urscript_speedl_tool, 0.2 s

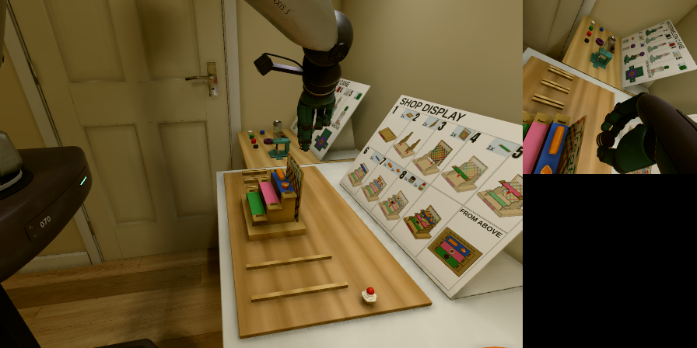R 99 200 563, 0 100 0, 12 0 99, 18, tips 15 32 125, 24 65 125, 6 65 125, -10 41 64, -22 39 57. Base. Camera 392, 0 45 90, 100 0 0

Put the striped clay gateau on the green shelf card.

speedl(in_tool([0.026, -0.016, -0.005, 0.00, 0.00, 0.75]), a=5)
rq_move(247)
set_thumb([0.000, 0.000, 0.000])
set_index([0.000, 0.000, 0.000])
set_middle([0.000, 0.000, 0.000])
set_ring([0.000, 0.000, 0.000])
set_little([0.000, 0.000, 0.000])
set_base([0.000, 0.000, 0.00])
